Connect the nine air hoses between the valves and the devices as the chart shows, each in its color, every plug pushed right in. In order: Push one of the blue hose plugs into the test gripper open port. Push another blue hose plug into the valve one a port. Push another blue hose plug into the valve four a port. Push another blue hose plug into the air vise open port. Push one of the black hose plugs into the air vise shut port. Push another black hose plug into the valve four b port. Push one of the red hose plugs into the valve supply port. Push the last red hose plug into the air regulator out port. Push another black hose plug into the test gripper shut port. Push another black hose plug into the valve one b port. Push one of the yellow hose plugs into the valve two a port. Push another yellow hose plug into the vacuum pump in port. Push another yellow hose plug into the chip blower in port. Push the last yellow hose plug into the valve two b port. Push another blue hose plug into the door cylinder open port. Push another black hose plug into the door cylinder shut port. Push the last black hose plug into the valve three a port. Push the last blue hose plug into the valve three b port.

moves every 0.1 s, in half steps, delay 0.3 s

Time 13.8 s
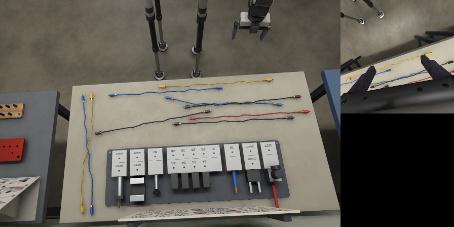C571 R575725413500600500600500493110e582693499

hold
B505502505
B517507517
B531512531
B538515539
B535514535
B523509523
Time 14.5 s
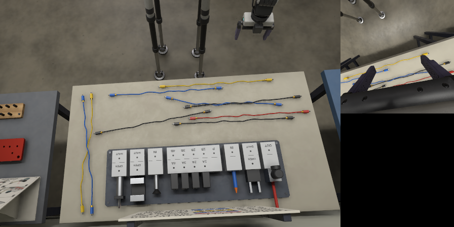C571 R580724412500600499600500496110e583693498

hold
hold
hold
hold
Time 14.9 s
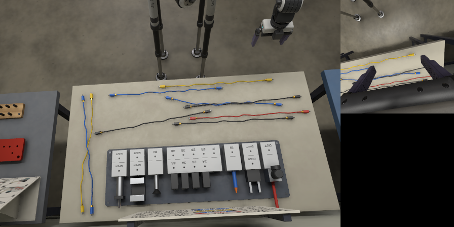C571 R596725405499600500600501505110e592694492

hold
hold
hold
E495500
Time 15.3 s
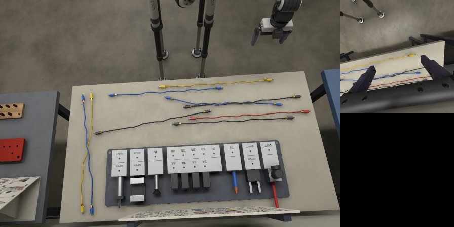C571 R595725406500600500600500505110e592693493

E482502
E468503
E468503
hold
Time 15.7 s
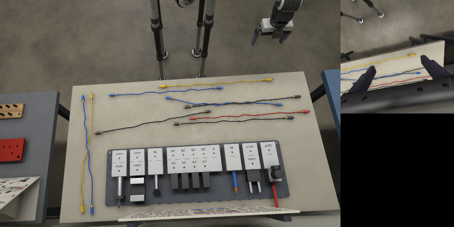C571 R595725406500600500600500505110e592693493

hold
hold
hold
hold
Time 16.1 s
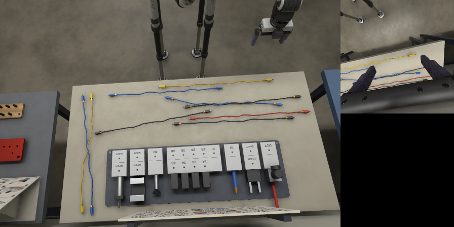C571 R595725406500600500600500505110e592693493

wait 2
R491502487496502500460e498486500
R477504471492504500460e496468496
R459508448488508499460e497454488
R442512427482514499500e503470474
R424516414476516501500e514506461
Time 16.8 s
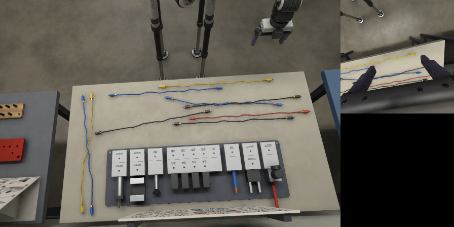C571 R594725405500600499600500504110e592692493

R413516409474516503460e519524451
R405514409472518505460e519530447
R401514409470518506460e517534443
R397510409468516508471e515536439
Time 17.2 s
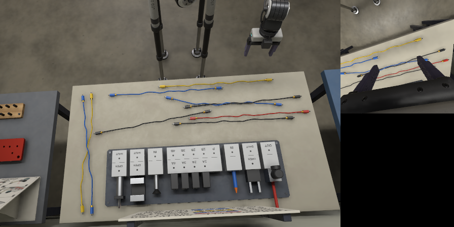C571 R582728391499599487600500495086e592687487

R395508408465514510500e513540439
R393506410463514512500e509548434
R391502410463514512500e508550430
R391494410459514514500e504548430
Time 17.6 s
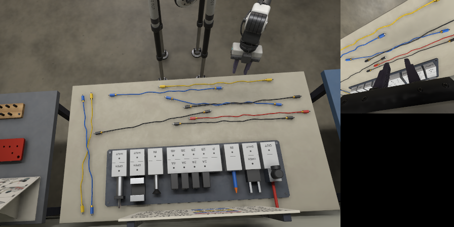C571 R561730372492594467598502483029e596693474

R390488412457516514500
R390482418455516514500
R390478422453518514500e486564427
R390472426453520514500e482566429
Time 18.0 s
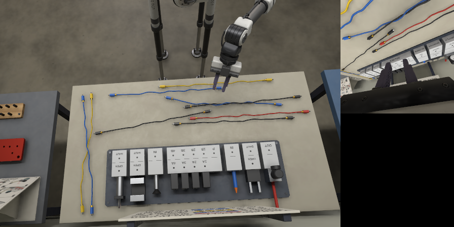C571 R537731353480581445596504472028e598702459

R389466434451522511500e476570429
R389464444452524507500e470574430
R388466454452528506500e463570434
R384468466452534502500e463556438
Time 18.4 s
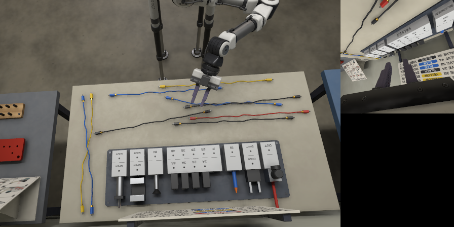C571 R514726336464557426591502458028e595715443

R381474478454538498500e463536438
R376482490456542492500e467502434
R370490499461548488500
R363502507465554484500
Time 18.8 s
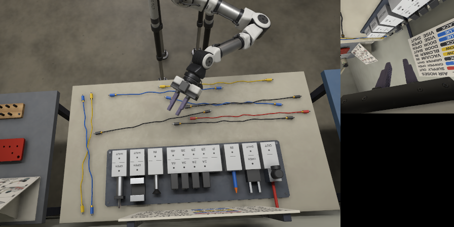C571 R489719326445528421580488441028e588728429

R363512515469556482500
R377520520477554481500
R391524522483550481500e414310417
R392530526487552479500e382332424
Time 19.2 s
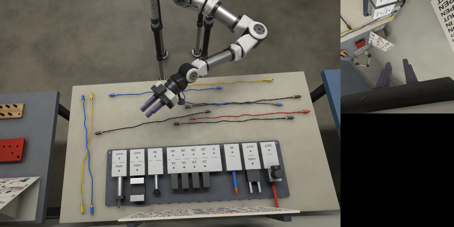C571 R461717326422513439553463424028e581719413

R380544536489562473500e346360424
R373552546494568470500e330408427
R379560554496570466500e333462433
R389570556498570462500e341504442
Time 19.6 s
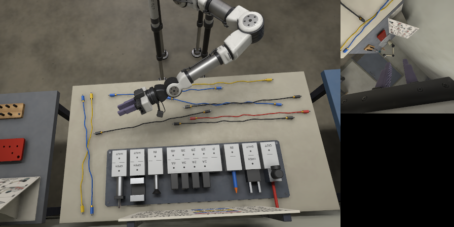C571 R436722331406518471515447417028e563683394

R397576557500566458500e340530450
R403580555500562456500e344554462
R411580553498556454500e339566476
R419578552496550454500e332562497
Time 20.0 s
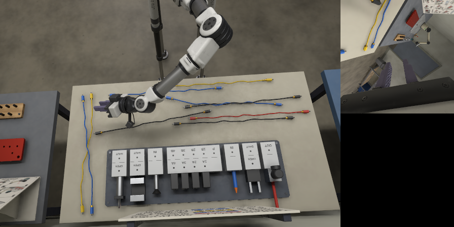C571 R410735342411541520460447426028e528672380

R423574552494544454500e321554521
R427566554492538456500e330562537
R439558555490532459500e355568547
R457548548492524466500e387560552
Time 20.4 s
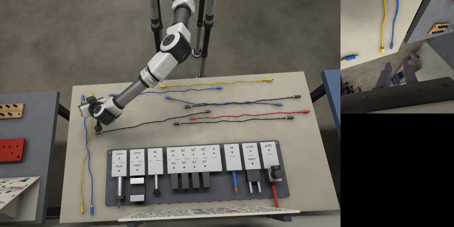C571 R391752354445565551418468453028e493685375

R476532537495514474500e424544542
R489518523497508484500e455524528
R497508510
hold
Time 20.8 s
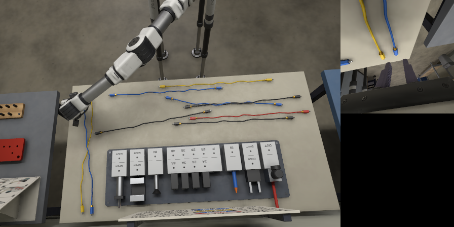C571 R378765365480580557403493476028e461699384

R500500500500500500500
hold
hold
hold
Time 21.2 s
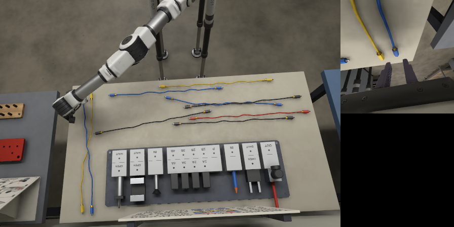C571 R377768368488582556402500480028e456701388

R500514502500502500500
R500530504
R500538506500504500500
R500536504
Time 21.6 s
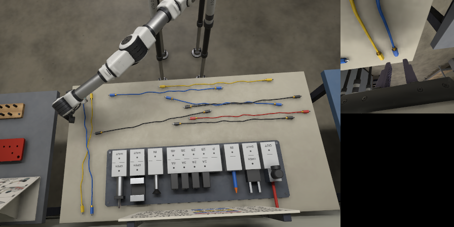C571 R377768369489582556402500480028e455702388

R500532502
R500528500
R500516500
hold
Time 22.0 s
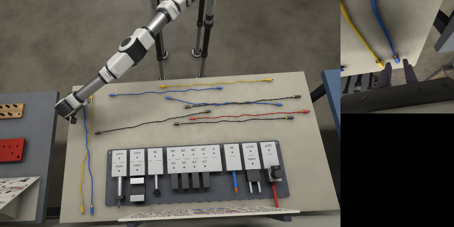C571 R377774369490582556402500482028e454706389

R500508500500500500472
hold
hold
hold
hold
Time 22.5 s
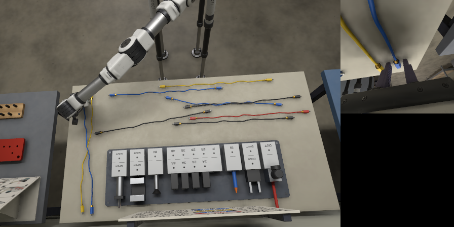C571 R377777369490582557402500482028e453709390

hold
hold
hold
R504494498
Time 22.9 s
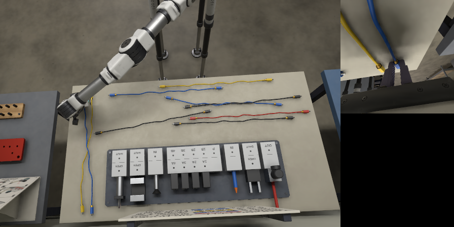C571 R378777369490582557402500482014e453709390

R512476493
R527444485
R543420484
R565418483498500500500
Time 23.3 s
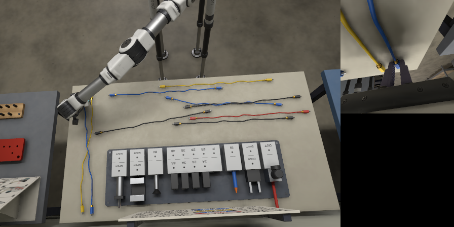C571 R378776369490582557402500482014e454708389

R585432486
R603454489496502498500
R612476494494502498500e615440476
R618490498494500498500e621456480
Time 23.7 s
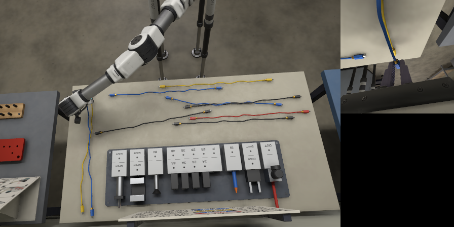C571 R389761366490583555402500482014e466694382

R618496498494500498500e619464490
R618496498492502498500e616476496
R618496500492502498500e618486502
R618496500494502498500e616492508
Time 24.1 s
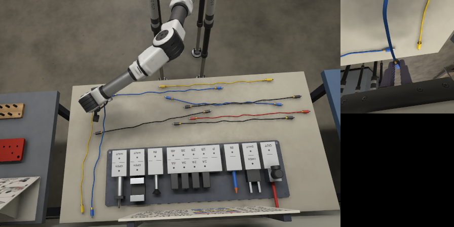C571 R413756364491585551402500482014e491680376

R616496500494502498500e613496516
R616498498494500498500e609500522
R618498498494500498500e611504530
R618496498492502498500e606506536
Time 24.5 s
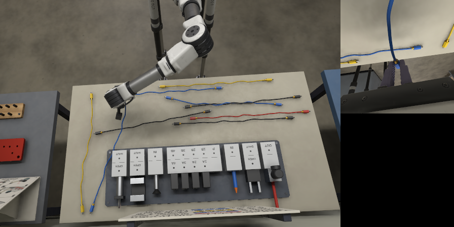C571 R439755364492588546401500483014e517676377

R616496500492502498500
R616498500494500498500e594504547
R616498500494500498500e593510553
R618498500492502500500e585502558
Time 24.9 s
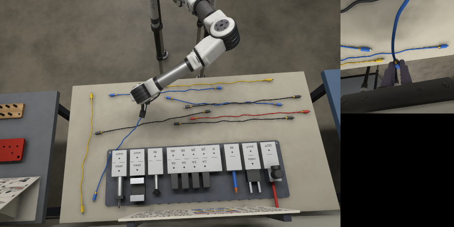C571 R464755364493591541401500484014e540677383

R618496500492502498500
R616496500492500498500
R616498500494500498500e571516566
R618498498494502498500e569526568
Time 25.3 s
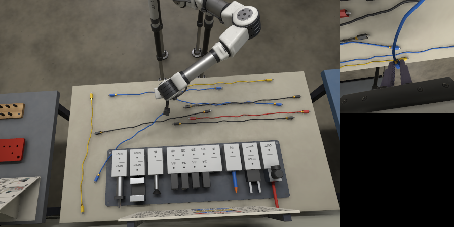C571 R489754364494593535401499484014e560677394

R618498498492502498500e558512571
R616496500492500498500
R616496502492500498500
R618496500492500498500
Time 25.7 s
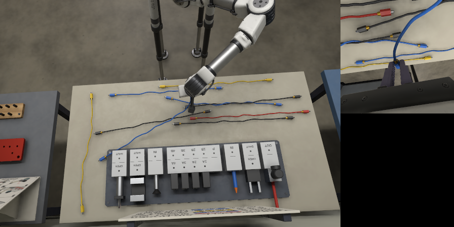C571 R515754363495595530401500485014e576678409

R616496498492500498500
R616498498492502498500
R616498500492502498500
R618498500492500498500
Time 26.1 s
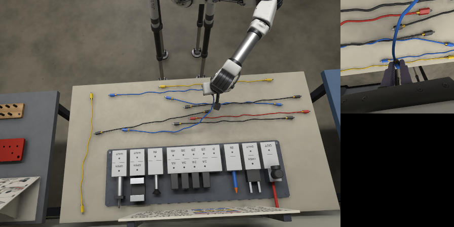C571 R540753363496597525401500485014e585678424

R616496498492500498500
R613494482484502497500
R602490459474502495500
R566484423460502494500
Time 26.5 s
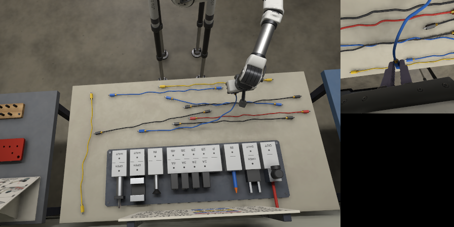C571 R565752363497598519401500486013e590679436

R528482391450504491500
R499480374444506491500
R481480369440506493500
R473480368440506495500
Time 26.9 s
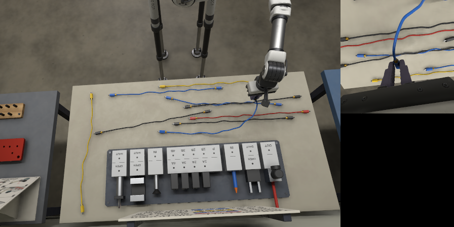C571 R583750351500600497401500487013e592681442

R473484370442506495500
R474496379446504495500
R480508389450504497500
R485518399458504498500
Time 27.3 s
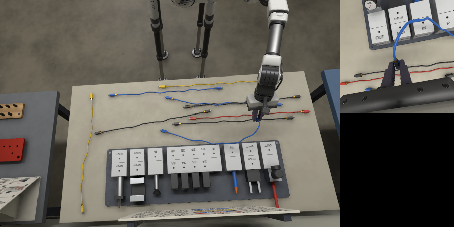C571 R580746323504590457400500491013e593686439

R491530409464504498500
R494538418470502498500
R496542426474502499500
R495536442480502501500
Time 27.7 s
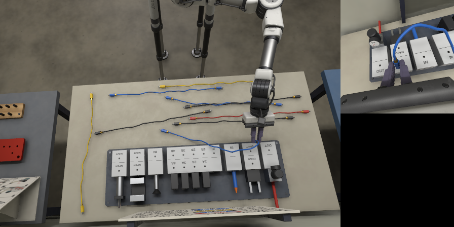C571 R578748301505571430400501494013e592696431

R496526462488502501500
R497512482494502500500
R494502494
hold
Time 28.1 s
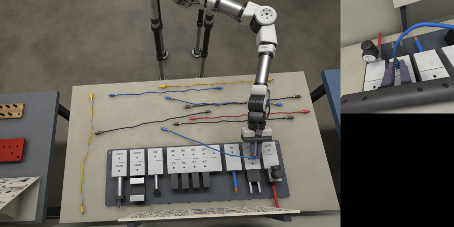C571 R578757287504559419400500495013e589709423

R498500500
R500502498
R498504492
R497508486
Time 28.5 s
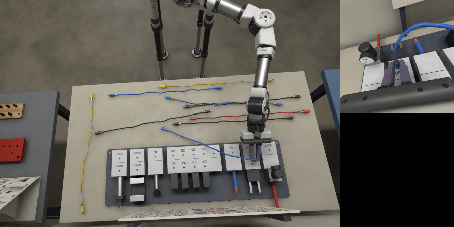C571 R577757285503558418400501496013e588711422

R497510488
R498512492
R500514496
R500516500
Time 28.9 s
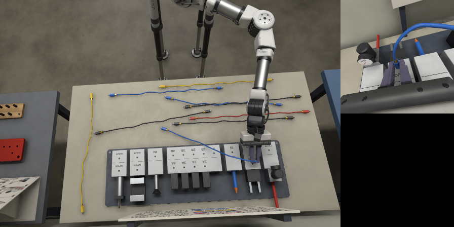C571 R577759283503558418400500496013e587711420

R500520502
R500524502
R500528502
R500530500
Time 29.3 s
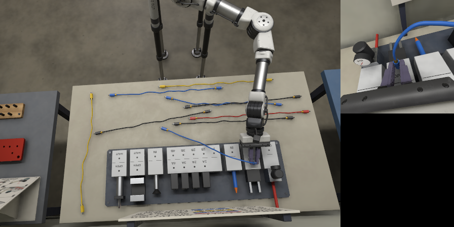C571 R577761282503557418400501496013e586713419

R498528500
hold
hold
R500516500506500502514
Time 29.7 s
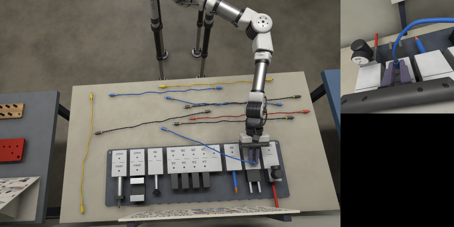C571 R577763282503556417400500496013e586716419

R500508500506500502511
R498506500
hold
R500498500
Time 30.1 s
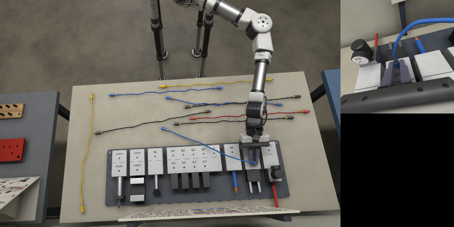C571 R577763282503556417400500496013e586716420

hold
hold
hold
R499492514
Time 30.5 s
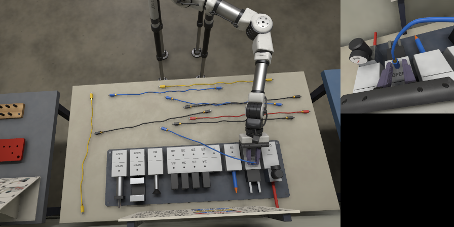C571 R577763282503558418400500496024e586715419

R498480530
R497464550
R493454566502498500500e529472562
R480454577508494500500e525466557
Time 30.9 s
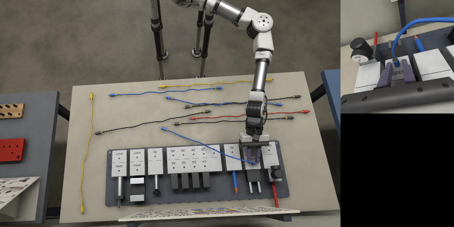C571 R577762285503558418400500496024e587715420

R464460580514490501500e518458543
R440474577526482503500
R418486574536474506500
R406490569542470508500
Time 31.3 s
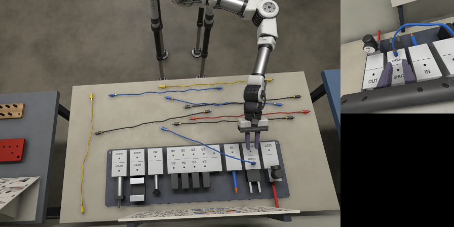C571 R574753299506561421400500493024e592710432

R402496569543468512500
R398498569545468514500
R394502567547466516500e462462428
R389506556547464522500e454472422
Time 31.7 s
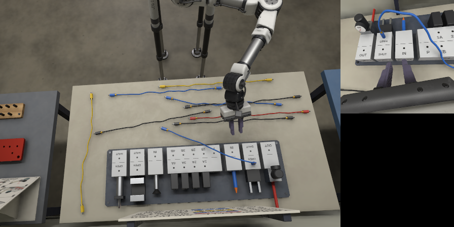C571 R557749315516579441403500474024e592699431

R383510548547462526504e450498417
R380518534546462530500e446516417
R381524520546462534500e442532419
R382532506544460538500e442552425
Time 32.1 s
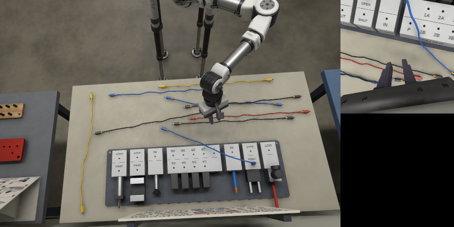C571 R535750329514595474413499450024e584691417

R384538492540460540500
R387544482536462542500
R391546476532462544500
R403540477526466541500
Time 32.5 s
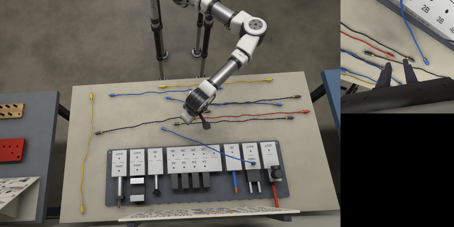C571 R509756332491599508432500427028e573698400

R419534480518472535500
R443524485511480527500
R464516490507486518500
R484508495
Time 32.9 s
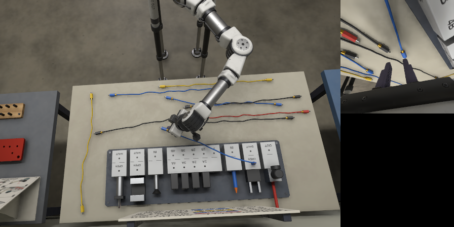C571 R487765328459588523453501412028e562713390

hold
hold
hold
R500512502500498500500
